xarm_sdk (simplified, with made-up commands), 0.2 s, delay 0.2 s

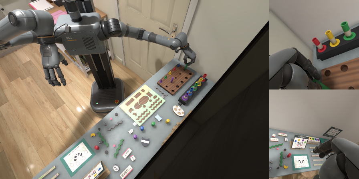R 498 2 462, 0 0 -100, 100 0 0, 96, tips 17 -13 122, 29 106 123, 6 107 125, -18 107 121. L 200 773 110, 1 1 -100, -50 -86 -2, 5, tips 17 -36 125, 24 -57 125, 6 -57 125, -13 -40 63. Base. Camera 935 311 967, -53 2 -85, 8 100 -3
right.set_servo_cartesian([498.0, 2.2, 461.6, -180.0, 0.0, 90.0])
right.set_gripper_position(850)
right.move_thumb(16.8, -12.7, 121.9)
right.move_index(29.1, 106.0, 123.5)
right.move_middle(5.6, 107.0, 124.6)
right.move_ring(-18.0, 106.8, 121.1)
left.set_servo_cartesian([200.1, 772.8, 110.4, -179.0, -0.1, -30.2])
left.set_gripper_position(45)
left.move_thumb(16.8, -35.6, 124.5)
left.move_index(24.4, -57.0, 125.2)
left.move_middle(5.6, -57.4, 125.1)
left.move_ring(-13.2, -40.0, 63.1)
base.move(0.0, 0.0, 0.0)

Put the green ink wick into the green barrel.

right.set_servo_cartesian([498.0, 2.2, 461.7, -180.0, 0.0, 90.0])
left.set_servo_cartesian([274.5, 770.5, 163.6, -171.6, -0.2, -34.8])
left.set_gripper_position(0)
left.move_thumb(17.6, -42.1, 122.9)
left.move_index(23.7, -54.8, 125.0)
left.move_middle(5.6, -54.4, 123.8)
left.move_ring(-13.1, -40.5, 62.2)
base.move(0.3, 0.0, 0.0)
